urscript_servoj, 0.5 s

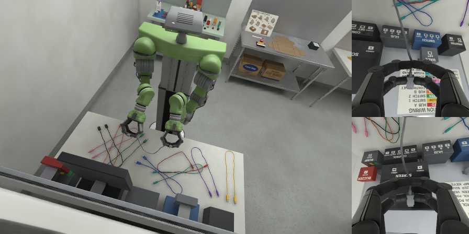R joints -21 -33 85 94 116 123 63, 519 -127 324, 76 -10 -65, 13 99 0, 0, tips 18 -6 129, 18 4 129, -18 13 130, -18 -14 130. L joints -27 -1 46 116 89 151 39, 517 100 324, 76 10 -65, -14 99 0, 0, tips 19 7 130, 18 -4 129, -18 -13 130, -18 14 130. Torso joints 736. Base. Camera 894 108 1124, -59 -3 -81, -23 96 14
servoj([-0.3681, -0.5691, 1.4764, 1.6399, 2.0183, 2.1475, 1.1013]) # right
rq_move(255) # right
set_thumb([0.018, -0.006, 0.129]) # right
set_index([0.018, 0.004, 0.129]) # right
set_middle([-0.018, 0.013, 0.130]) # right
set_ring([-0.018, -0.014, 0.130]) # right
servoj([-0.4660, -0.0245, 0.8105, 2.0226, 1.5593, 2.6298, 0.6894]) # left
rq_move(255) # left
set_thumb([0.019, 0.007, 0.130]) # left
set_index([0.018, -0.004, 0.129]) # left
set_middle([-0.018, -0.013, 0.130]) # left
set_ring([-0.018, 0.014, 0.130]) # left
set_torso([0.736])
set_base([0.000, 0.000, 0.0000])

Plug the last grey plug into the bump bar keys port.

set_thumb([0.018, 0.014, 0.111]) # right
set_index([0.018, -0.027, 0.099]) # right
set_middle([-0.018, -0.020, 0.101]) # right
set_ring([-0.018, 0.020, 0.101]) # right
set_thumb([0.018, -0.014, 0.111]) # left
set_index([0.018, 0.027, 0.099]) # left
set_middle([-0.018, 0.019, 0.101]) # left
set_ring([-0.018, -0.019, 0.102]) # left
set_base([0.000, 0.000, -0.0002])
